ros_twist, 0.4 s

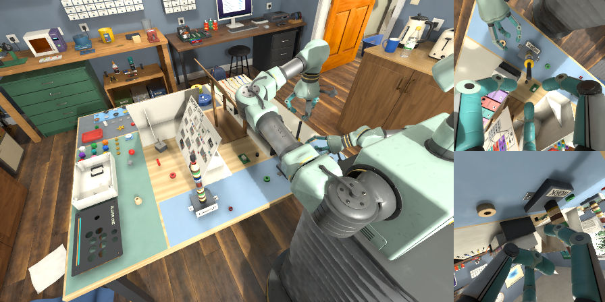R 458 -157 94, 55 63 -54, -10 70 71, 50, tips 0 28 103, 31 18 147, -30 18 147. L 462 -47 345, 0 0 -100, -91 42 0, 44, tips 0 31 132, 26 -15 132, -26 -15 132. Base. Camera -75 504 857, 66 -27 -70, -42 -91 -5

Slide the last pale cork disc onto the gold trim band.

right_twist: {linear: {x: 0.046, y: -0.072, z: -0.054}, angular: {x: 0.01, y: 0.66, z: -0.12}}
right_gripper: {position: 0.051}
right_thumb: {thumb_x: 0.000, thumb_y: 0.000, thumb_z: 0.000}
right_index: {index_x: 0.000, index_y: 0.000, index_z: 0.000}
right_middle: {middle_x: 0.000, middle_y: 0.000, middle_z: 0.000}
left_twist: {linear: {x: 0.001, y: 0.000, z: 0.000}, angular: {x: 0.00, y: 0.00, z: 0.00}}
left_gripper: {position: 0.044}
left_thumb: {thumb_x: 0.000, thumb_y: 0.000, thumb_z: 0.000}
left_index: {index_x: 0.000, index_y: 0.000, index_z: 0.000}
left_middle: {middle_x: 0.000, middle_y: 0.000, middle_z: 0.000}
cmd_vel: {linear: {x: 0.000, y: 0.000}, angular: {z: 0.000}}
